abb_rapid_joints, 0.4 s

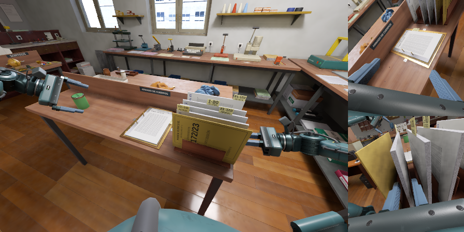R joints 90 97 -121 104 -2 47 -116, 395 -343 127, 50 82 -26, 85 -52 0, 26. L joints 88 48 -80 49 -45 74 -115, 637 302 243, 31 -76 -58, -82 9 -56, 110. Torso joints 433. Base. Head -10 38. Camera 114 -15 505, 78 -14 -62, -17 -99 0
T_ROB_R: MoveAbsJ [90.5,96.7,-120.8,104.2,-1.5,47.3,-116.1], vmax, fine, tool0;
T_ROB_R: g_MoveTo 26.0;
T_ROB_L: MoveAbsJ [88.2,47.8,-80.3,49.3,-45.4,74.5,-114.6], vmax, fine, tool0;
T_ROB_L: g_MoveTo 110.0;
Set_torso [432.8];
Set_base [0.0,0.0,0.0];
Set_head [-9.9,38.1];

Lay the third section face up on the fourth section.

T_ROB_R: g_MoveTo 0.0;
Set_base [-0.1,0.0,0.0];
